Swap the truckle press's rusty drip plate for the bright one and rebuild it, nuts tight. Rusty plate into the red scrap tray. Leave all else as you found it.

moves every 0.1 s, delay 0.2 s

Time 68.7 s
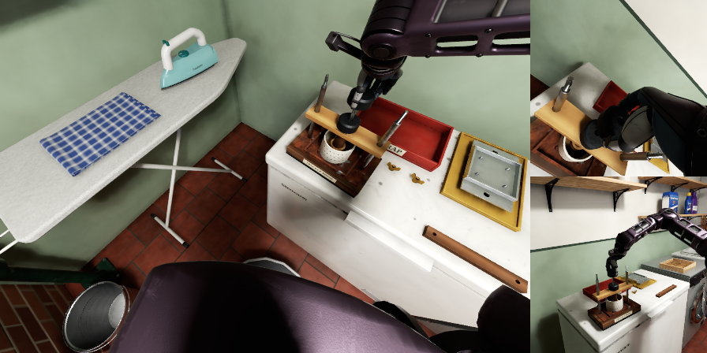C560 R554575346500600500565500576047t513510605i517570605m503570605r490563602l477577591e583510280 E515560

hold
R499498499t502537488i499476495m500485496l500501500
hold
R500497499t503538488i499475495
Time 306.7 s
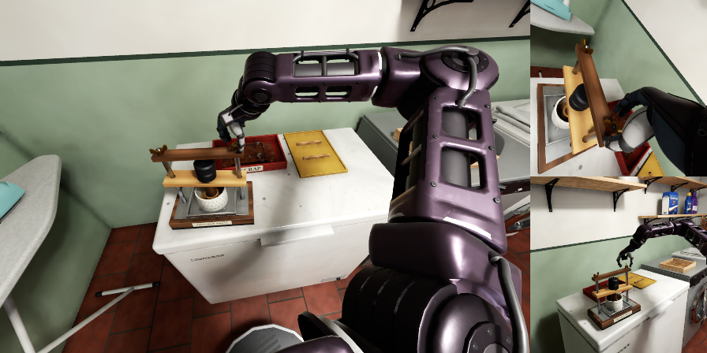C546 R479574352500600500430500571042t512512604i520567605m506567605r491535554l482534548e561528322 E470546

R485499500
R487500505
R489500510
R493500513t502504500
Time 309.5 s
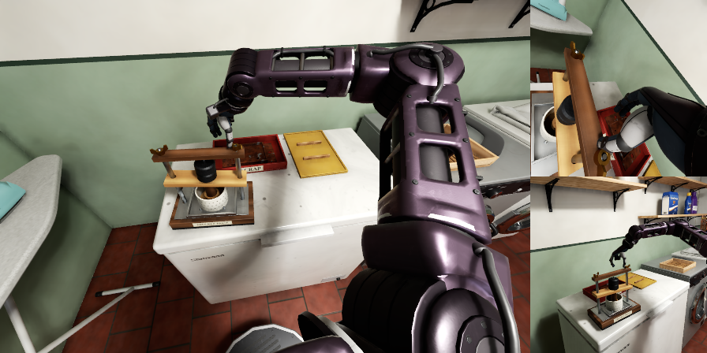C546 R472574359500600500430500571045t519510605i520567605m505568605r491534555l482534549e555528325 E470546

R515501495t492503499
R513501490t491499499
R510501487t490494500
R504501484t491490501
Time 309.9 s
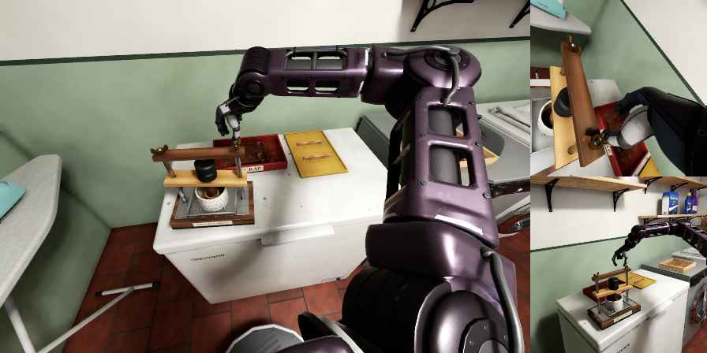C546 R477574359500600500430500572034t519520603i520567605m505568605r491534555l482534549e559528324 E470546

R499501483t494487501
R492500484t499488501
R488499488t502490501
R485499493t504493501
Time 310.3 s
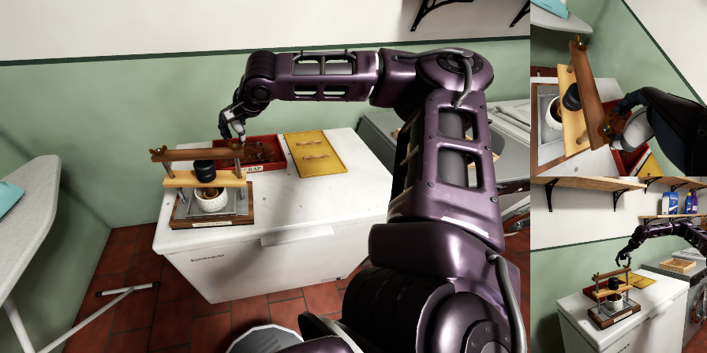C546 R479575354500600500430500572039t507516604i520567605m505568605r491534555l482534549e561529322 E470546

R484500498t506496501
R485500503t508499500
R488500507t508502500
R492499506t508505500
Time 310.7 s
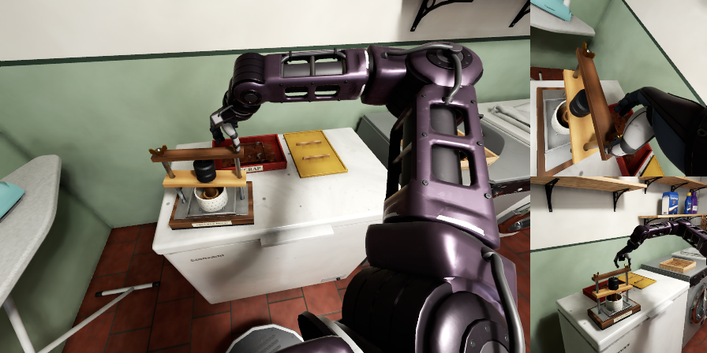C546 R473575352500600500430500571051t507504604i520567605m505568605r491534555l482534549e555527324 E470546

Rt506508500
Rt504510500
Rt502510500
Rt501509500
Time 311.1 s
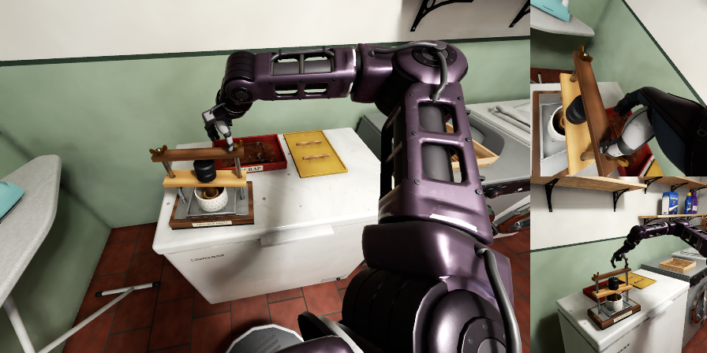C546 R471575354500600500430500571051t514504604i520567605m505568605r491534555l482534549e554527325 E470546

R499500502t499508500
R499500507t499507500
R500500512t498507500e498498500
R503500514t497506500
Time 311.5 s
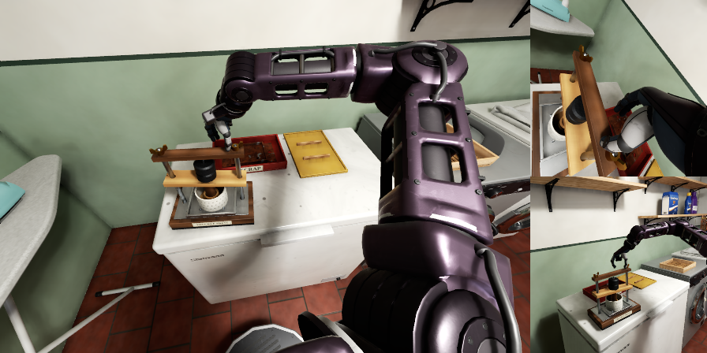C546 R471575354500600500430500571045t516510604i520567605m505568605r491534555l482534549e554527325 E470546

R507500512
R512500508t496503500
R514500503t495501500
R515500498t494499500
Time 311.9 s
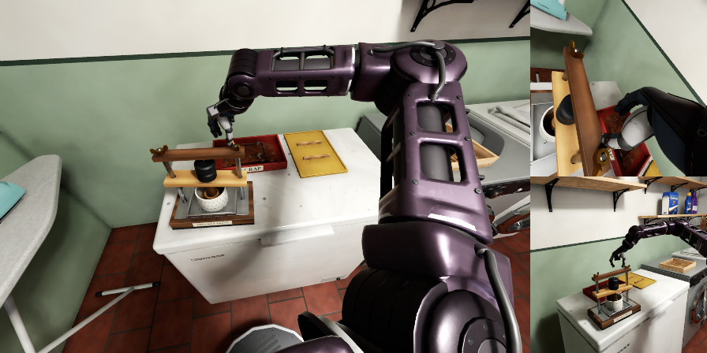C546 R472575359500600500430500571040t516515605i520567605m505568605r491534555l482534549e554527325 E470546

R514500493t494496500
R511500488t495494500
R507500485t497493500
R502500483t499492500
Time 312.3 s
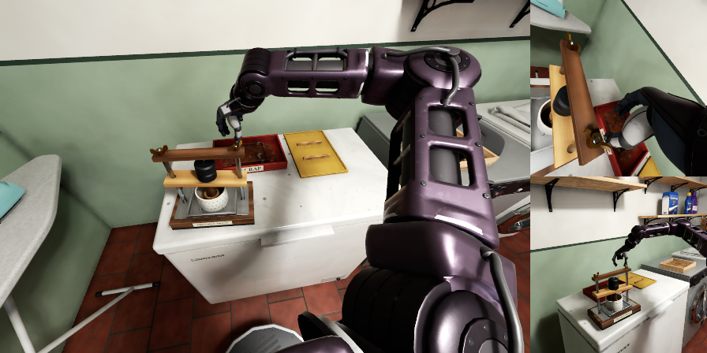C546 R478575359500600500430500572037t512518604i520567605m505568605r491534555l482534549e559529324 E470546

R496500484t500492500
R491500485t502493500
R487499489t503494500
R485499494t504496500
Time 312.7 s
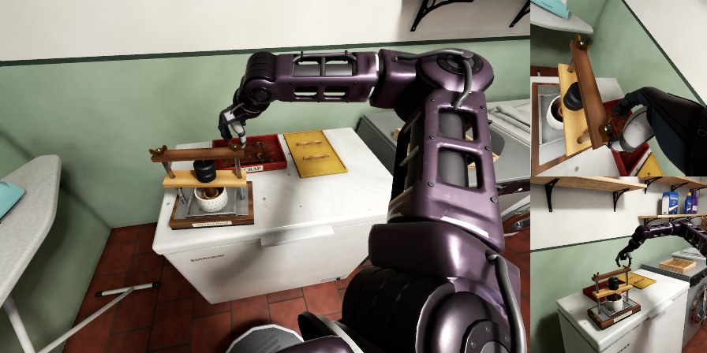C546 R479575354500600500430500571042t508513604i520567605m505568605r491534555l482534549e561529323 E470546

R484499499t506498500
R485500504t506501500
R488500508t507503501
R492499512t506506501e491497502
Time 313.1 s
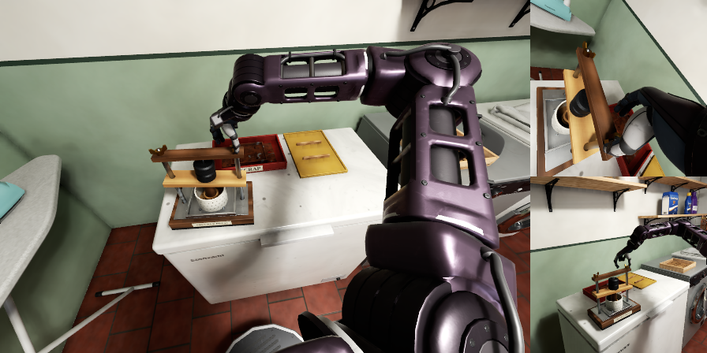C546 R474575352500600500430500571049t508505604i520567605m505568605r491534555l482534549e557527324 E470546

R497499514t504508501
R502499514t502510500
R507500513t500510500
R511500510t497509499
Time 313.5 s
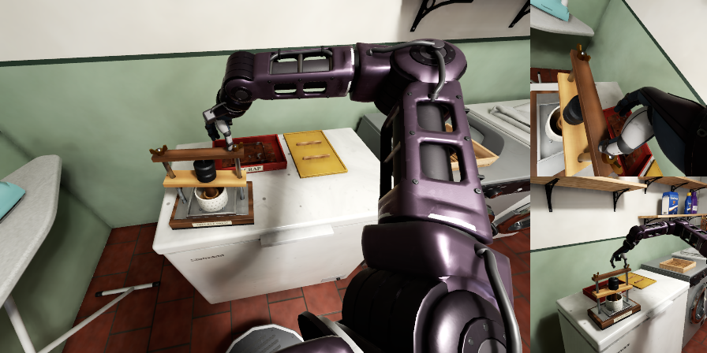C546 R471575356500600500430500571050t516504605i520567605m505568605r491534555l482534549e553527325 E470546

R514501505t495507499
R515501499t494505499
R515501495t492503500
R513501490t491499500
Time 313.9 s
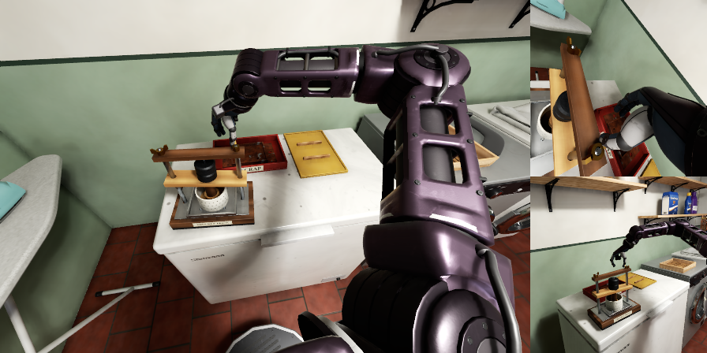C546 R474575360500600500430500571041t519513604i520567605m505568605r491534555l482534549e556528325 E470546

R510501487t491494501
R505501484t492491501
R499501483t495488501
R492500484t499489501
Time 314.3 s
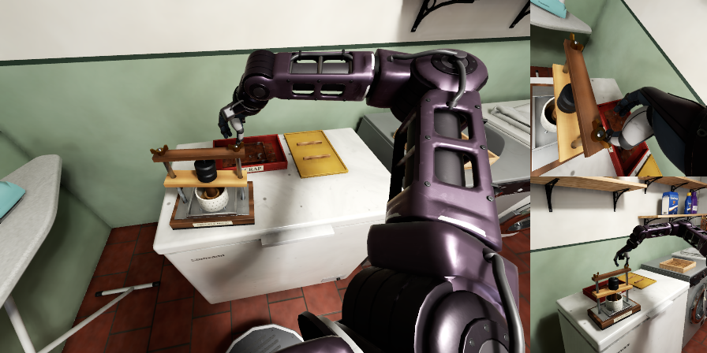C546 R479575357500600500430500572033t513521603i520567605m505568605r491534555l482534549e561529323 E470546

R488499488t501491500
R485500492t504493500
R486500496t505496500
R491499498t507499501
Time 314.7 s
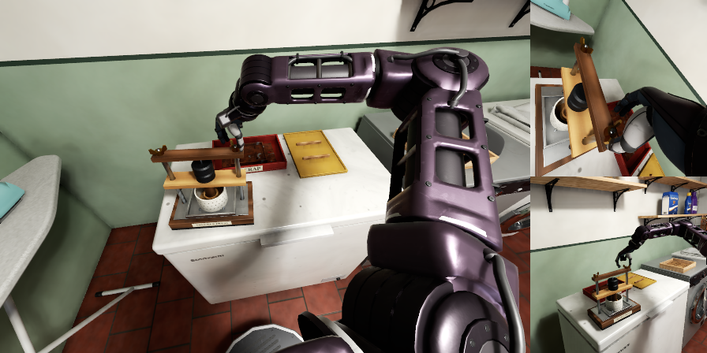C546 R477575352500600500430500571045t506510604i520567605m505568605r491534555l482534549e560529323 E470546

R499499498t506502501m500499500l501499501
R507500497t505518499i500493499m500492498r500500499l501499500e508498496
R513501497t505534494i499485498m499485496r500500497l501500498
R516501497t506546484i498478495m499479492
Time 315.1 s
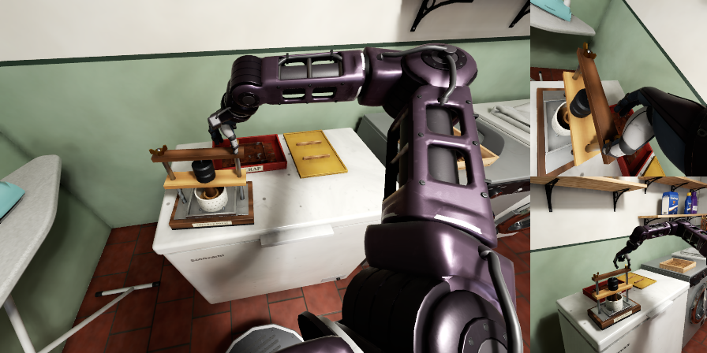C546 R474575351500600500430500571050t509504604i520567605m505568605r491534555l482534549e557528324 E470546

R514500497t505536486i499484496m499486495
Rt499490502i501509502m501509504r500500502l500499502
Rt495480504i502515504m501512505r500500502
R501499502t494477504i502515504m501512505
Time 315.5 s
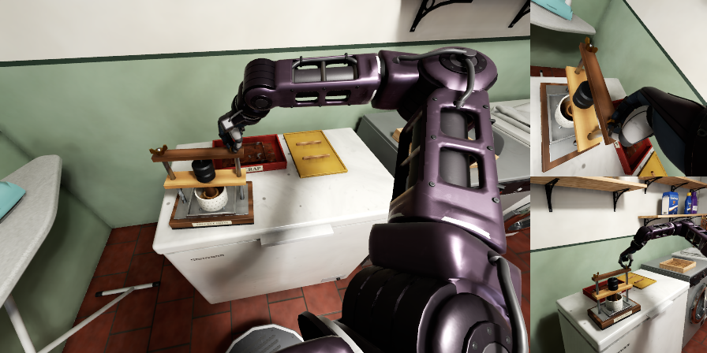C546 R479576350500600500430500571006t517532601i518549602m505553601r492534553l482534547e562529323 E470546

Rt496488501i501505501m500504501r500500501l500500501
Rt499499500m500499500
Rt501504499i499498499m500498499
Rt501504500
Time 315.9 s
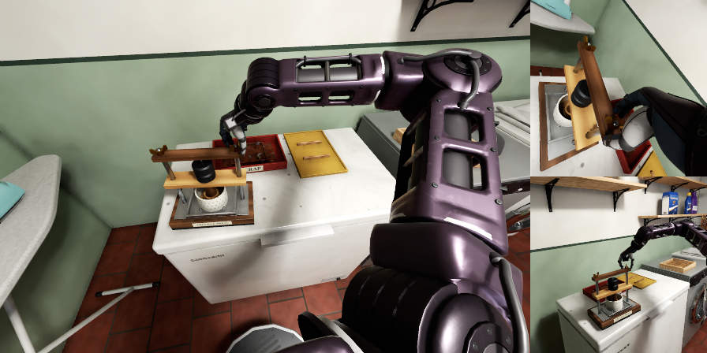C546 R480576350500600500430500571040t512512605i520564606m506565606r492533555l482533549e563529322 E470546

Rt501503500
Rt500503500i500497500m500496500
R500500499500494500500t501508499m500496499
R499500499500487500500t500502500i500498500m500497500
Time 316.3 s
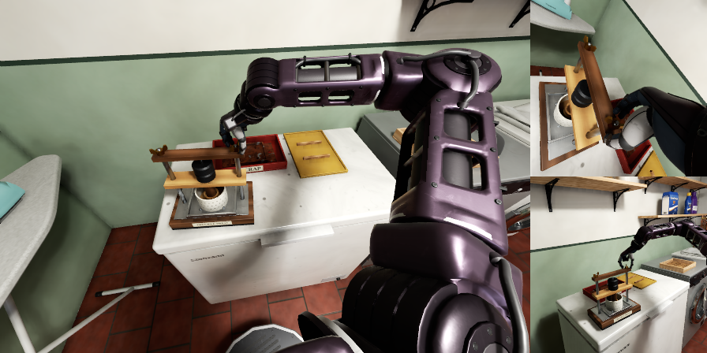C546 R480576350500600500430500571034t512516605i519562605m505563605r492533555l482533550e563529322 E470546

R499500499500482500500t501511498i500495499m500495498
R499499499500481500500t500499500i500499500m500500501
R499499499500486500500
Rm500502501
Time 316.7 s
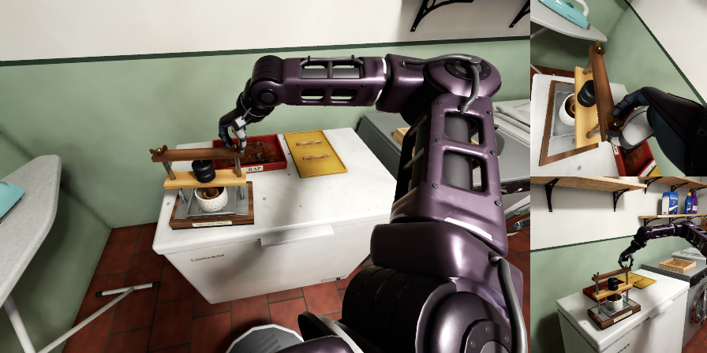C546 R480576350500600500418500558022t513523604i520558605m505557604r492533555l482533550e564530322 E470546

hold
Rt500502500i500497500m500496499
Rt500504500i500496500m500494500
Ri500496500
Rt500503500i500496500m500495500
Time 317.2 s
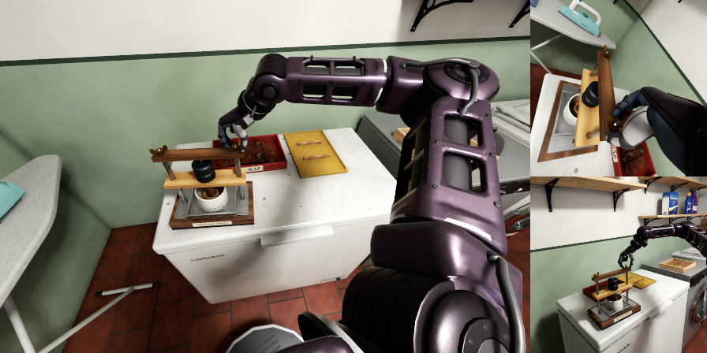C546 R480576350500600500414500550026t513520604i520558605m505558605r492533555l482533550e565531322 E470546

Rt500503500i500496500m500495500
Rt500503500i500495500m500495500
Rt500503500i500495500m500499500
Rt500499500i500495500
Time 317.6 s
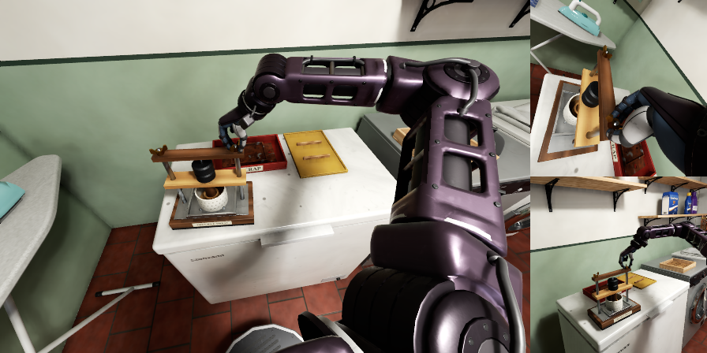C546 R480576350500600500414500550016t513524604i520553605m506552605r492533555l482533550e565531322 E470546

R500500498t500503499i500498499m500496498
Rt502520493i498491496m499488495r500501498l500500499
Rt504531485i497486493m499483491r500500497l501500498
Rt504531485i497485493m499483491
Rr500500498l501500498
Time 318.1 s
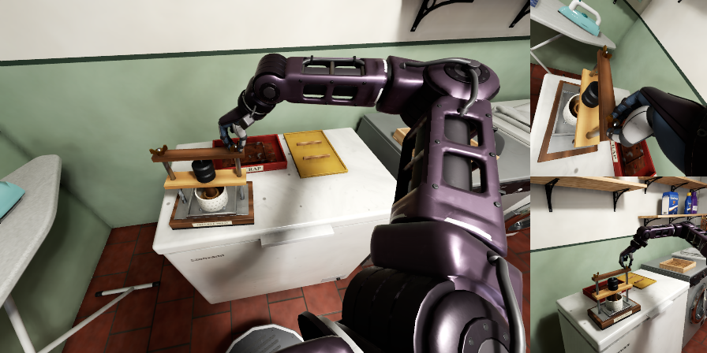C546 R480576350500600500414500550011t513526604i520549605m506550605r492534555l482533550e565531322 E470546

R500499499500510500500t502528487i498484493r500500498l501500498
R500499500500523499500t501531483i497481491m504485491r500500498
R499499499500531499500r500500498l500500498e490487501
R499499500500533500500t499524488i495487494m504487493r500500498l500500498
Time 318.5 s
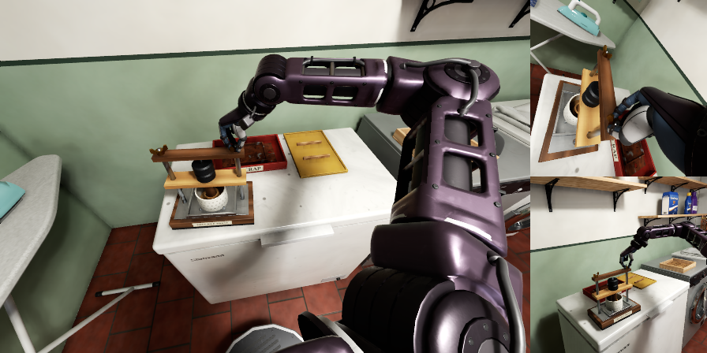C546 R480576350500600500416500554006t515530603i520549605m500546604r492534552l483533547e565531322 E470546

R499499499500533500500t499526486m502485492r500500498
R499500500500533500500t500528485i495486493m503483490r500500498l500501498
R500500500500534500500t502531482i497482491m503481488r500501498e475478500
R499500499500533500500t502535479i496478489m501479487e469467495
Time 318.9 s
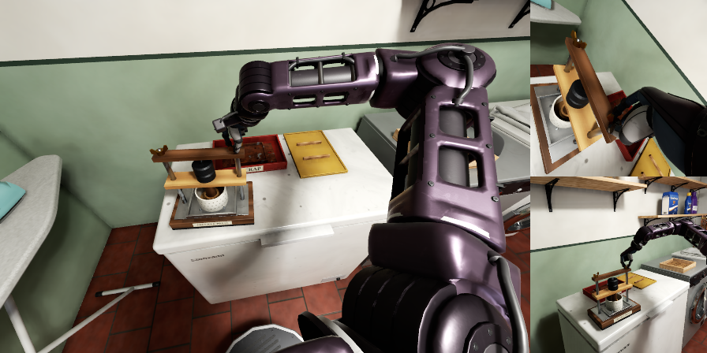C546 R480576350501600500446501584005t514530603i519548605m500548605r492533550l482533545e560527323 E470546

R499500498499533499500t503536478m500479487l500501499e465462491
R499500498499533500500i495481490r500501499e462463488
R500500499499534500500e460465486
R501500498500533500500e461472486
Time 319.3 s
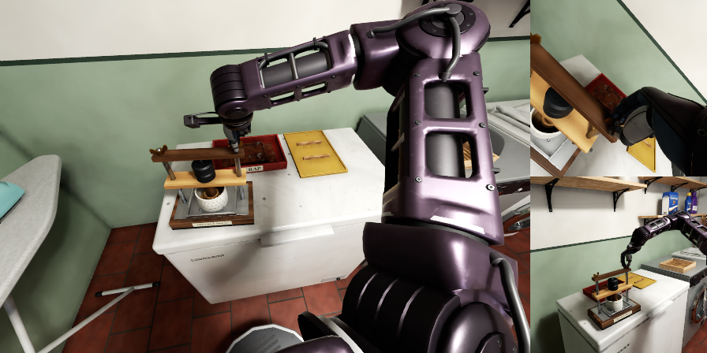C546 R480576350501600500489500599007t510529603i520547604m504550605r492534548l482534543e549515321 E470546

R502500498500523500500t512535479i495485492m498476486r499501500l500501500
R502500498500511500500
Rt516535479i496488493m497475485
hold
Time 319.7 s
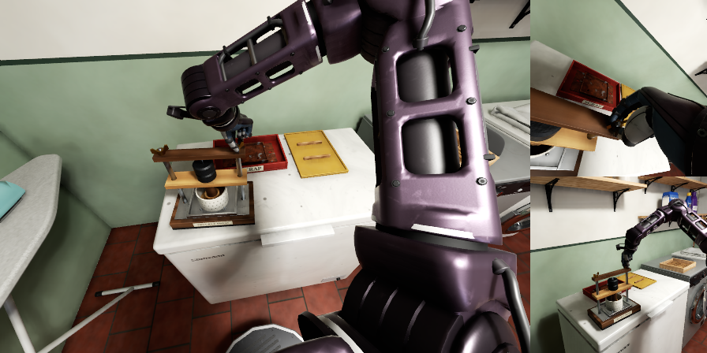C546 R480576350501600500530500595004t504530602i520542603m506552606r492535547l482535543e535505316 E470546

Rt516536478
Rt511524490i498492496m498484492
Rt502504499i500498499m500497499
Rt500498500i501501500m500501500
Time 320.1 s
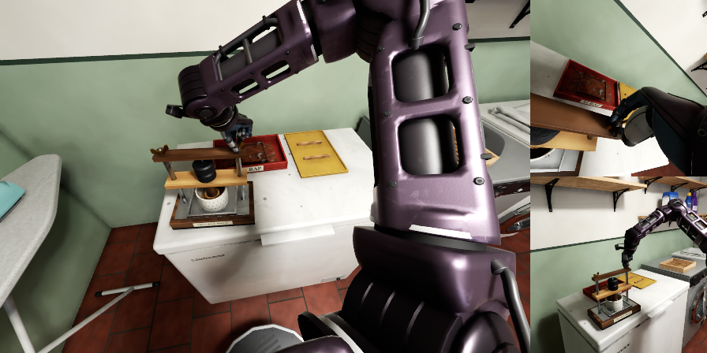C546 R480576350501600500532500595005t504530602i520543603m506551606r491536547l482536543e534504316 E470546

R502500497t500496500i500503500m500504500
Rt501493500i501508500m500507500r500499501l500499501
Rt505481501i501522501m500518499r500499504l500500502
Rt506485502i498526501m498519499r500499503l500499503
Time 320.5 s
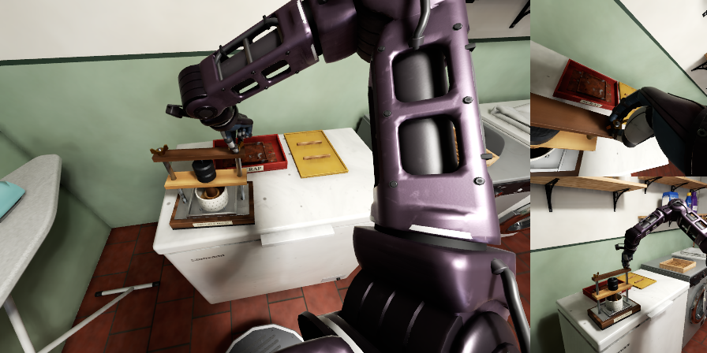C546 R480576350501600500532500595010t504527603i521545603m507554606r491536547l482536543e534504316 E470546

Rt506490501i498519500m498517498r500499506l501498505
Ri498506501m498503500
Rt502499500i499498500m499496500l500500502
R499497499500497500500i500497501m500493501r500500502l500500501
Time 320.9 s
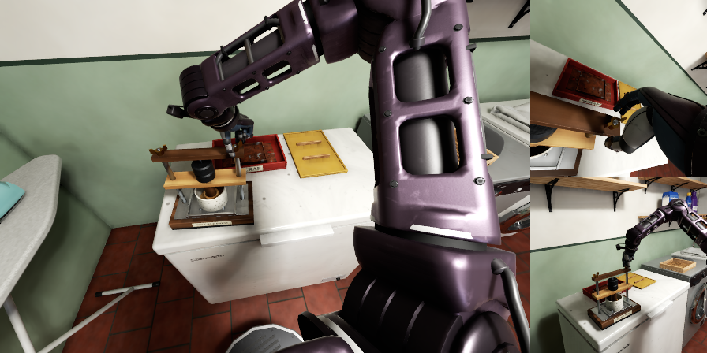C546 R480576350501600499532500595047t510512604i520570605m506573605r491534551l482534546e534505317 E470546

R500491499500492500500t501500500i500498500l500500501
R500486499500486500500l501499502e515495495
R500483498500482500500
R500479497500482500500t501496500i500504500m500504500
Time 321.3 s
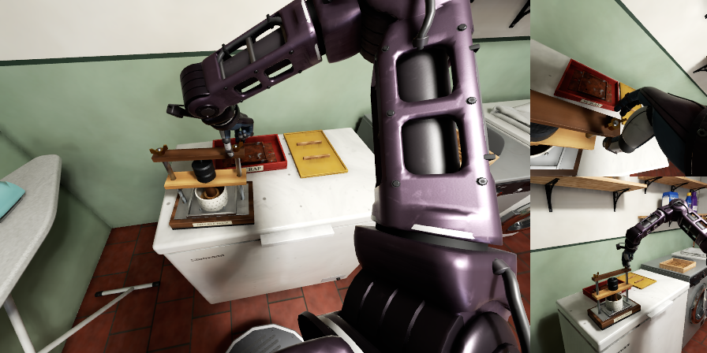C546 R480575350501600499528501596045t512511604i520568605m505568605r491534555l482533549e535504316 E470546

R502474494500483500500
R508469487500483500500
R518469476500482500500
R528474468500482501500e552501481
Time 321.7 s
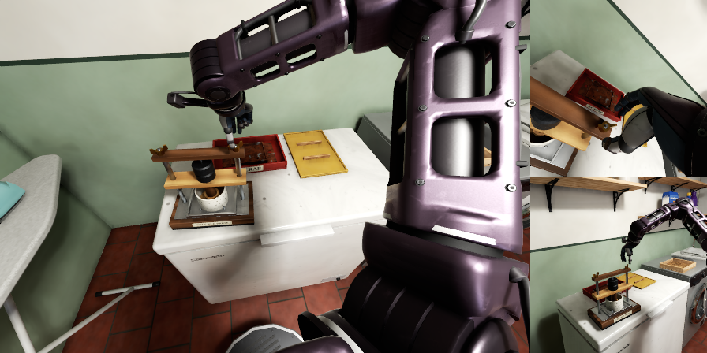C546 R481567350501600499504501600049t513509604i520571605m505570605r491534555l482533550e543503314 E470546

R535485465500482501500e557512482
R535494468500483500500e554525489
R528498474500487499500e543530495
R518498483500492499500e528522496
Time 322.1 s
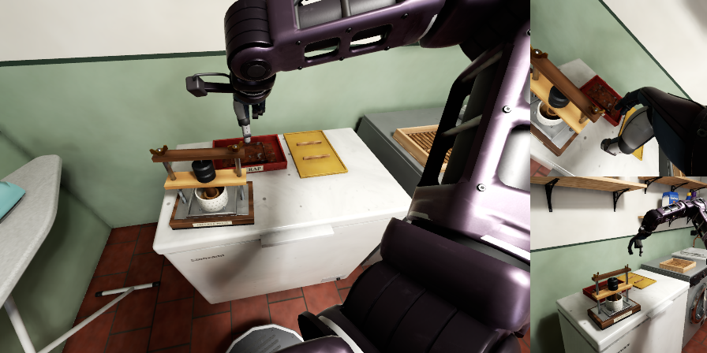C546 R491557339500600500479500598052t513507604i520572605m505572605r491534555l482533550e563504307 E470546

R507499492500496499500
hold
hold
hold
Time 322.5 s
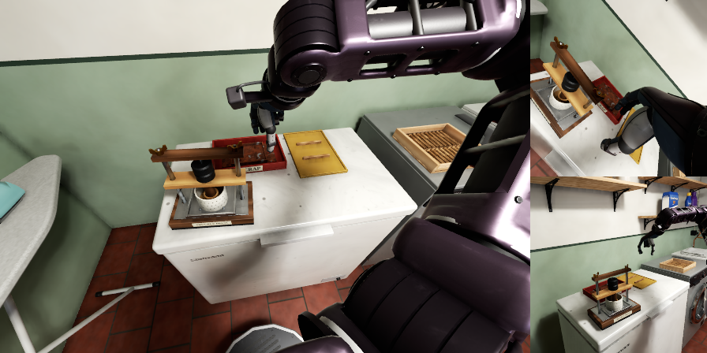C546 R499556332500600501466499594052t513507604i520572605m505572605r491534555l482533550e575512305 E470546

hold
hold
hold
hold
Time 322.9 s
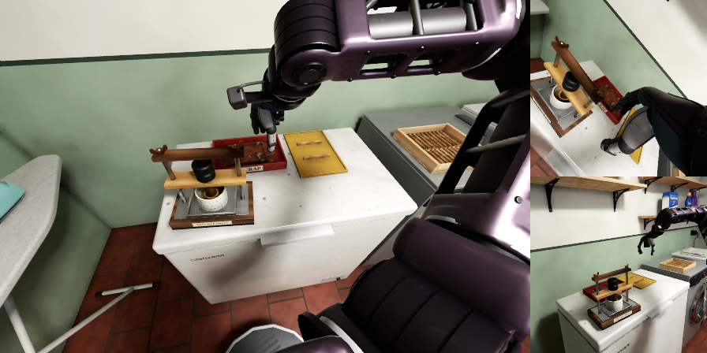C546 R499556332501600501466500594052t513507604i520572605m505572605r491534555l482533550e575512305 E470546

hold
hold
hold
hold
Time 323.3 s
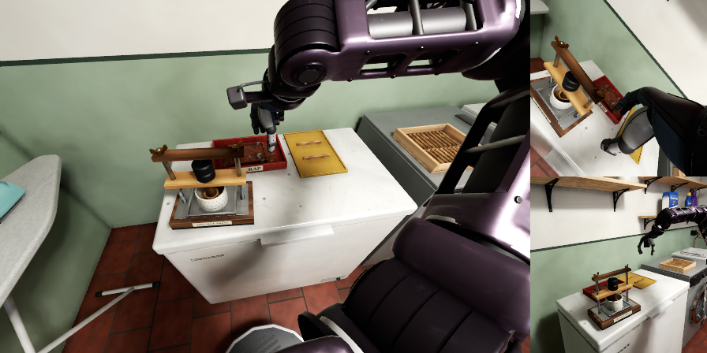C546 R499556332501600501466500594052t513507604i520572605m505572605r491534555l482533550e575512306 E470546

hold
hold
hold
hold
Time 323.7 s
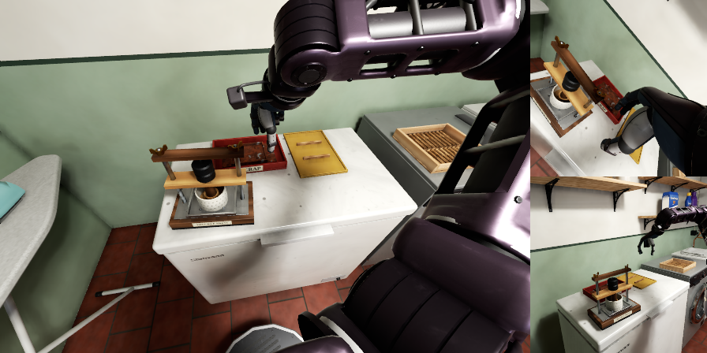C546 R499556332501600501466500594052t513507604i520572605m505572605r491534555l482533550e575512306 E470546

done
